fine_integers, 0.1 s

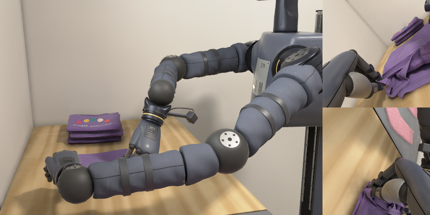R 504 240 835, 43 -16 -89, -1 98 -18, 0, tips 13 41 126, 22 53 126, 1 50 127, -13 47 122, -28 49 110. L 677 274 839, 28 -60 -75, -23 72 -66, 0, tips 14 -40 125, 21 -52 126, 4 -50 127, -13 -47 122, -28 -49 110. Base. Camera 466 1143 1226, -3 -97 -23, -100 3 -2
50360,24038,83550,-690,26934,-2446,0,1331,4062,12585,2183,5283,12642,117,5043,12730,-1275,4701,12174,-2755,4886,10954,67726,27429,83872,-4705,27341,-10074,0,1384,-3998,12514,2053,-5233,12621,363,-4970,12703,-1271,-4684,12179,-2770,-4926,10955,0,0,0

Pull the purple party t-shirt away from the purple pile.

50380,24213,83524,-736,26938,-2375,0,1892,8121,10637,1855,3092,11637,550,3759,12043,-1274,4726,12172,-2769,4927,10952,67693,27597,83902,-4705,27350,-10064,23,1678,-5878,11892,1966,-4125,12219,488,-4205,12335,-1271,-4679,12180,-2754,-4969,10953,1,0,-3
